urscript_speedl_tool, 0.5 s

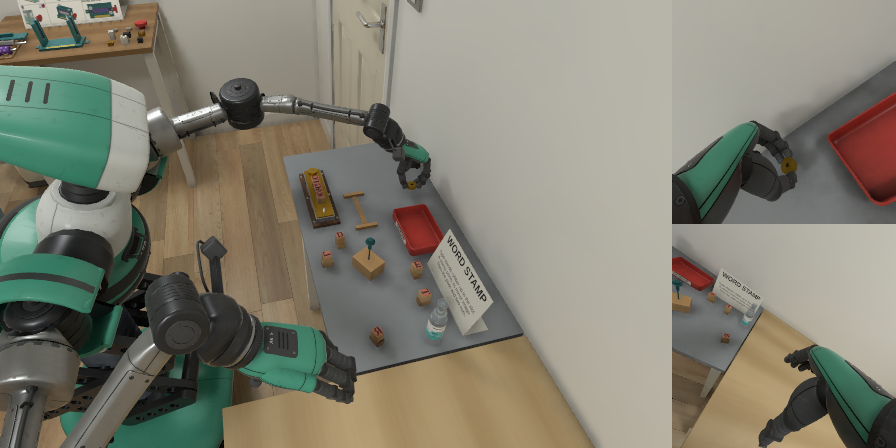R -53 539 242, 0 100 0, 100 0 10, 96, tips 15 -12 123, 21 106 124, 4 106 125, -13 107 122, -28 104 102. L 192 729 852, 0 100 -1, -97 0 -25, 19, tips 16 -29 124, 23 -64 126, 6 -63 126, -10 -40 62, -21 -40 56. Camera 765, -1 72 69, 100 1 0

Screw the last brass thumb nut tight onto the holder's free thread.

speedl(in_tool([0.000, 0.000, 0.000, 0.00, 0.00, 0.00]), a=5) # right
rq_move(0) # right
set_thumb([0.000, 0.000, 0.000]) # right
set_index([0.000, 0.000, 0.000]) # right
set_middle([0.000, 0.000, 0.000]) # right
set_ring([0.000, 0.000, 0.000]) # right
set_little([0.000, 0.000, 0.000]) # right
speedl(in_tool([0.013, 0.182, -0.079, 0.00, 0.01, -0.55]), a=5) # left
rq_move(245) # left
set_thumb([0.000, -0.008, -0.003]) # left
set_index([-0.001, 0.003, -0.002]) # left
set_middle([-0.001, 0.002, -0.001]) # left
set_ring([0.000, -0.002, -0.008]) # left
set_little([-0.002, -0.002, -0.008]) # left
